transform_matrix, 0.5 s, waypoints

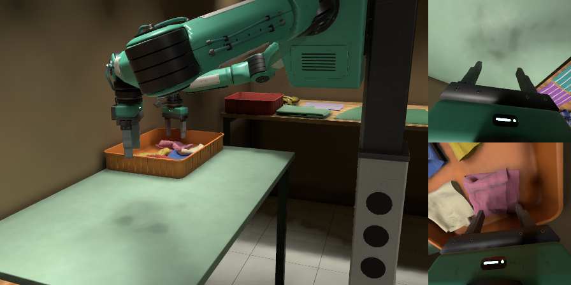R 708 -366 62, 0 0 -100, 97 -26 -1, 72. L 481 328 201, 0 0 -100, -35 94 0, 80. Base. Camera -94 1211 489, 36 -90 -26, -93 -37 -1
right matrix: 0.262 0.965 -0.005 0.708 0.965 -0.262 0.004 -0.366 0.003 -0.006 -1.000 0.062; gripper: 0.072
left matrix: -0.938 -0.345 0.005 0.481 -0.345 0.938 -0.002 0.328 -0.004 -0.003 -1.000 0.201; gripper: 0.080
base: 0.000 0.000 0.000

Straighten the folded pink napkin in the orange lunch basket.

right matrix: 0.284 0.959 0.002 0.715 0.959 -0.284 0.002 -0.366 0.003 0.001 -1.000 0.028
left matrix: -0.938 -0.345 0.003 0.481 -0.345 0.938 -0.001 0.328 -0.003 -0.002 -1.000 0.201
